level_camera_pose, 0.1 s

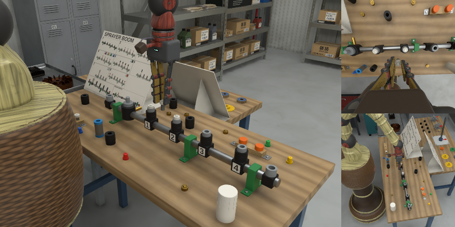R -23 367 877, -1 100 0, 72 1 -70, 17. Base. Camera 558, 0 43 90, 100 0 0
R494592469499600500572501430017 B500500500

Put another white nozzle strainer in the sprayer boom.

R507592462500600499572500430000
